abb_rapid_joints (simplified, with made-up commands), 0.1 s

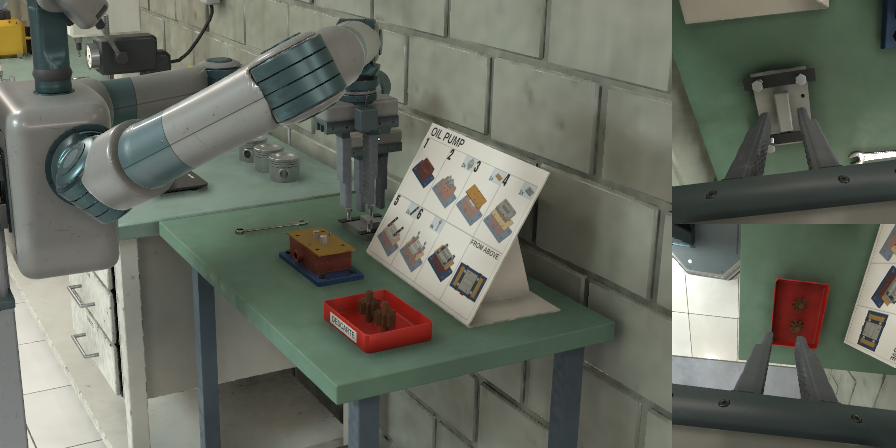R joints 138 53 -120 118 -62 87 147, 480 -302 244, 0 0 -100, 100 0 0, 30. L joints 92 25 -91 68 91 -90 -45, 743 184 63, 0 0 -100, -100 -3 0, 36. Torso joints 641. Camera -249 -1834 756, 39 87 -31, 91 -41 0
T_ROB_R: MoveAbsJ [138.4,53.4,-120.4,118.4,-61.8,86.8,146.7], v10, fine, tool0;
T_ROB_R: g_MoveTo 29.9;
T_ROB_L: MoveAbsJ [91.6,24.8,-90.9,67.8,91.2,-90.4,-45.0], v10, fine, tool0;
T_ROB_L: g_MoveTo 36.4;
Set_torso [641.4];

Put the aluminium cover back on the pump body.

T_ROB_L: MoveAbsJ [89.7,24.8,-91.2,67.9,89.9,-88.7,-44.5], v150, fine, tool0;
